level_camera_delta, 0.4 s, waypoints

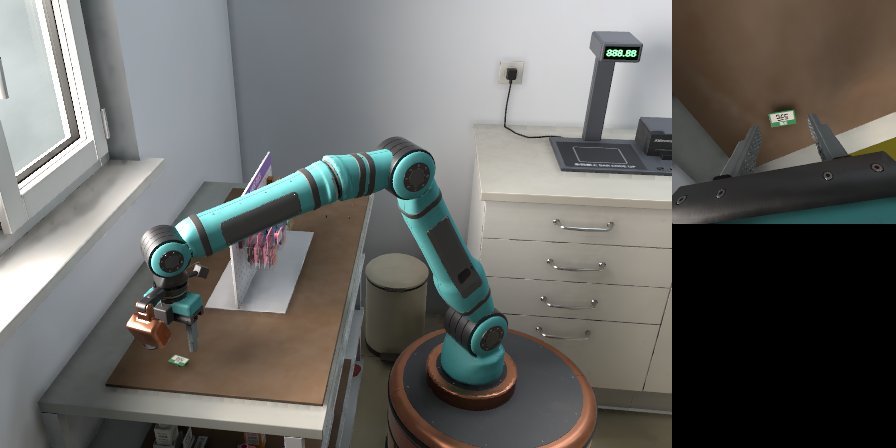R -344 878 1110, -1 100 1, 93 1 -38, 60. Camera 1768, -1 48 88, 100 1 0

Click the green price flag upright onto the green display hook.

R496546497499505499500
